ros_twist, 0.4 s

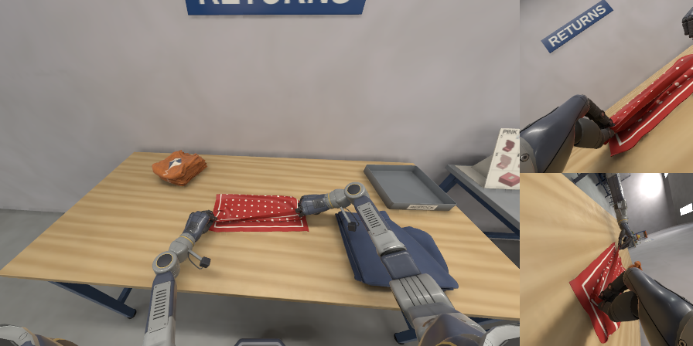R 575 -178 852, 43 25 -87, -25 96 16, 0, tips 17 42 124, 25 49 125, 6 47 126, -10 43 56, -22 42 51. L 546 194 852, 68 -22 -70, -66 21 -72, 0, tips 15 -42 124, 24 -48 125, 6 -46 125, -10 -43 56, -22 -42 51. Base. Head 0 40. Camera 118 -1 1464, 76 0 -65, 0 -100 0

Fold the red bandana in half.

right_twist: {linear: {x: -0.012, y: -0.001, z: -0.001}, angular: {x: 0.00, y: 0.00, z: 0.00}}
right_gripper: {position: 0.013}
right_thumb: {thumb_x: -0.013, thumb_y: -0.132, thumb_z: 0.059}
right_index: {index_x: 0.017, index_y: 0.094, index_z: 0.029}
right_middle: {middle_x: 0.008, middle_y: 0.096, middle_z: 0.034}
right_ring: {ring_x: 0.000, ring_y: -0.012, ring_z: 0.019}
right_little: {little_x: -0.001, little_y: -0.003, little_z: 0.013}
left_twist: {linear: {x: -0.002, y: -0.001, z: 0.006}, angular: {x: 0.00, y: 0.00, z: 0.00}}
left_gripper: {position: 0.014}
left_thumb: {thumb_x: -0.014, thumb_y: 0.136, thumb_z: 0.062}
left_index: {index_x: 0.017, index_y: -0.093, index_z: 0.030}
left_middle: {middle_x: 0.008, middle_y: -0.099, middle_z: 0.035}
left_ring: {ring_x: 0.001, ring_y: 0.007, ring_z: 0.015}
left_little: {little_x: 0.001, little_y: 0.006, little_z: 0.015}
cmd_vel: {linear: {x: 0.000, y: 0.000}, angular: {z: 0.000}}
head: {pan: 0.00, tilt: 0.00}
